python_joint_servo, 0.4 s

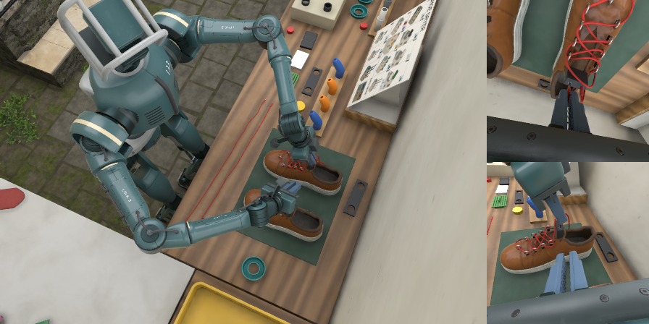R joints 81 35 -90 78 -53 36 -73, 596 -33 179, 27 81 -52, 95 -13 28, 8. L joints 103 17 -112 78 -98 66 -106, 611 84 169, 41 6 -91, -17 99 -1, 4. Torso joints 400. Base. Camera 676 -530 1392, -20 38 -90, 90 43 -2
right.servo_j([1.407, 0.615, -1.574, 1.367, -0.923, 0.627, -1.268])
right.gripper.move(0.008)
left.servo_j([1.794, 0.296, -1.961, 1.353, -1.709, 1.149, -1.850])
left.gripper.move(0.004)
torso.move(0.400)
base.move(0.000, 0.000, 0.000)

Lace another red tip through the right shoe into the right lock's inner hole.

right.servo_j([1.405, 0.615, -1.573, 1.367, -0.923, 0.627, -1.270])
right.gripper.move(0.009)
left.servo_j([1.789, 0.296, -1.964, 1.353, -1.715, 1.144, -1.847])
left.gripper.move(0.000)
